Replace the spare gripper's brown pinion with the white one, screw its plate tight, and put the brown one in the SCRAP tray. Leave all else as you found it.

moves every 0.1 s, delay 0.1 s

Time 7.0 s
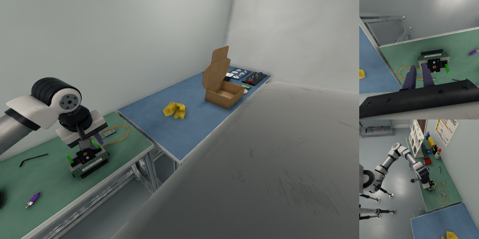C539 R422595327488597521433508426016e398563234

R459508508495512505500
R472505505497509504500
R486502503
hold
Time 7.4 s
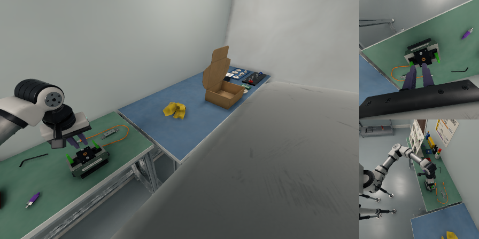C539 R407598330486598517422500438016e398566234

hold
hold
hold
R500510499496500497500
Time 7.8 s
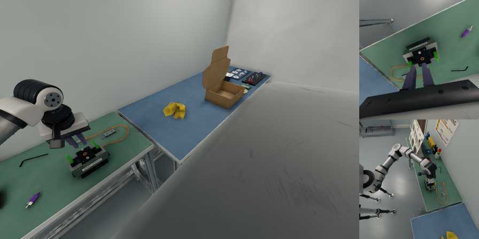C539 R407598330485597517422499438016e398566234

R499520498492500494500
R498530498489500491500e498508510
R498533497489500491500e500499510
R499528497491500493500e500499506
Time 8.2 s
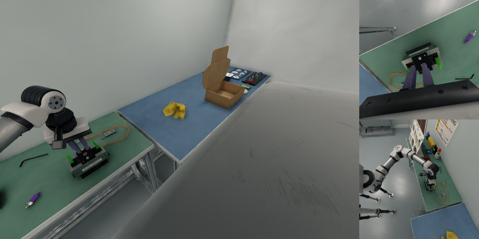C539 R406609329496600504422500438016e397568238

R499521498495500495500e500501504
R500515500e499506500
R500513500
R500507500
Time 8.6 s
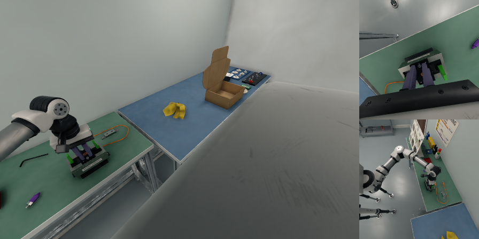C539 R406616328500600500422500438016e397569239

hold
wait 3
R500502499
R500503499500500500484
hold
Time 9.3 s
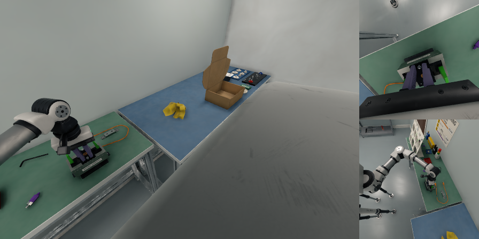C539 R406617328500600500422500438016e397569238

hold
hold
hold
R500500500
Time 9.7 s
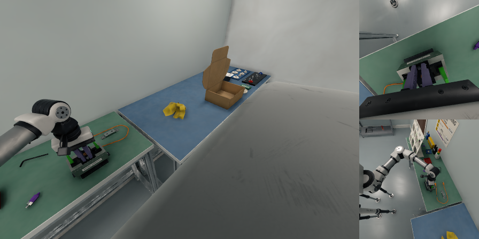C539 R406617328500600500422500438009e397570238

R500500500500496500500
R500500500500477500500
R500501500500456500500
R500501500500443500500
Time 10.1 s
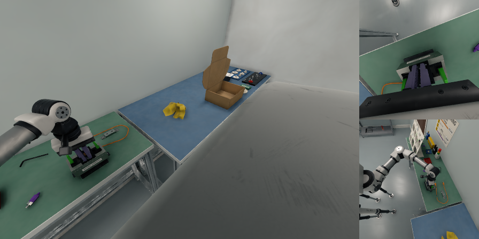C539 R406617328500600500429500429008e397569238

R500501500500440500500
R500501500500440500500
R500501500500440500500
R500501500500439500500
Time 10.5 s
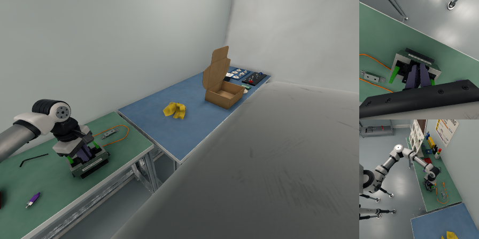C539 R406617328500600500501500400008e398565238

R500501500500439500500
R500501500500440500500
R500501500500440500500
R500501500500440500500
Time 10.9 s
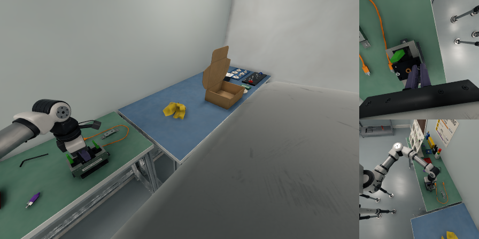C539 R406617328500600500581500442008e399559238

R500501500500440500500
R500501500500440500500
R500501500500439500500
R500501499500439500500e503491500
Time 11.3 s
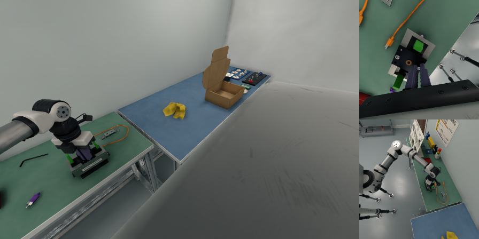C539 R406617328500600500599500511008e400554238

R500501500500440500500e499502500
R500501500500440500500
R500501500500440500500e499503500
R500501500500440500500e499504500
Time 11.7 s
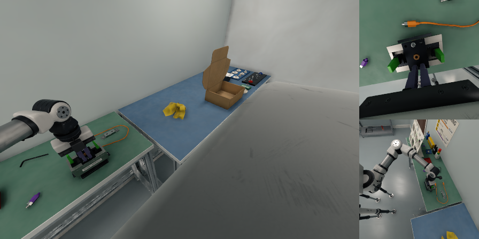C539 R406617328500600500550500587008e401552238

R500501500500440500500
R500501500500439500500e500499500
R500501500500439500500e499503500
R500501500500440500500
